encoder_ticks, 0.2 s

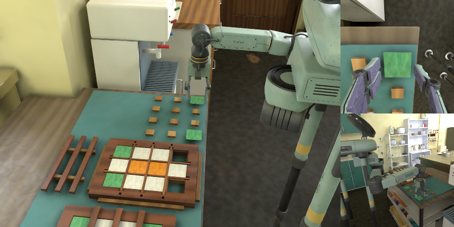R joints 109 93 -83 120 -84 95 -83, 501 -317 813, 0 0 -100, -100 -7 0, 60. Torso joints 582. Base. Camera 401 808 1557, 15 -79 -60, -98 -19 0
3287,3104,1109,3409,1092,3131,1108,60,582,0,0,2048

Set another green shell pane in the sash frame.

3288,3098,1099,3410,1082,3125,1106,60,582,0,0,2048
